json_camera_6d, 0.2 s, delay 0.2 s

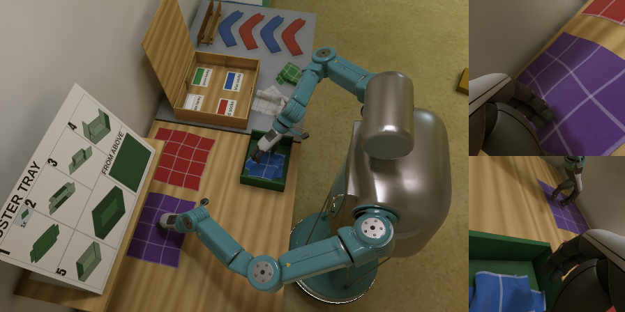R 119 1 1361, -5 53 85, -84 43 -32, 52, tips 15 13 124, 21 80 125, 4 80 125. L -221 265 1279, -1 52 85, 97 20 -11, 46, tips 15 -16 125, 21 -77 125, 4 -77 125. Base. Camera 1256, 0 -52 -85
{"right": {"position": [0.119, 0.001, 1.361], "rotation": [0.535, 0.729, -0.428, -0.844, 0.432, -0.319], "gripper": 0.052, "thumb": [0.015, 0.013, 0.124], "index": [0.021, 0.080, 0.125], "middle": [0.004, 0.080, 0.125]}, "left": {"position": [-0.221, 0.265, 1.279], "rotation": [0.228, -0.830, 0.509, 0.974, 0.201, -0.107], "gripper": 0.046, "thumb": [0.015, -0.016, 0.125], "index": [0.021, -0.077, 0.125], "middle": [0.004, -0.077, 0.125]}, "base": [0.000, 0.000, 0.000]}

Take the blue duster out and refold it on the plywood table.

{"right": {"position": [0.132, -0.002, 1.361], "rotation": [0.264, 0.825, -0.500, -0.964, 0.208, -0.166], "gripper": 0.052, "thumb": [0.015, 0.013, 0.124], "index": [0.021, 0.081, 0.125], "middle": [0.004, 0.080, 0.125]}, "left": {"position": [-0.221, 0.265, 1.279], "rotation": [0.228, -0.830, 0.509, 0.974, 0.201, -0.107], "gripper": 0.046, "thumb": [0.015, -0.016, 0.125], "index": [0.021, -0.077, 0.126], "middle": [0.004, -0.077, 0.126]}, "base": [0.000, 0.000, 0.000]}
